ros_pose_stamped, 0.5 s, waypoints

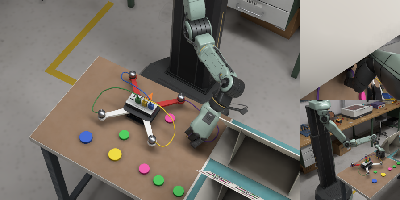R 566 390 12, 9 -37 -93, 99 11 6, 6, tips 22 37 129, 25 71 131, 8 54 75, -14 52 68. Camera 1480 810 1650, -48 -33 -81, -57 82 0
pose: {position: {x: 0.5662, y: 0.3900, z: 0.0116}, orientation: {x: 0.659, y: 0.727, z: -0.107, w: 0.161}}
gripper: {position: 0.0065}
thumb: {thumb_x: 0.0222, thumb_y: 0.0370, thumb_z: 0.1288}
index: {index_x: 0.0247, index_y: 0.0712, index_z: 0.1311}
middle: {middle_x: 0.0084, middle_y: 0.0539, middle_z: 0.0754}
ring: {ring_x: -0.0141, ring_y: 0.0519, ring_z: 0.0677}

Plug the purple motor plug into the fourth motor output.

pose: {position: {x: 0.5561, y: 0.3440, z: 0.0969}, orientation: {x: 0.792, y: 0.590, z: 0.086, w: 0.127}}
gripper: {position: 0.0000}
thumb: {thumb_x: 0.0233, thumb_y: 0.0470, thumb_z: 0.1244}
index: {index_x: 0.0261, index_y: 0.0617, index_z: 0.1264}
middle: {middle_x: 0.0084, middle_y: 0.0538, middle_z: 0.0758}
ring: {ring_x: -0.0137, ring_y: 0.0514, ring_z: 0.0680}
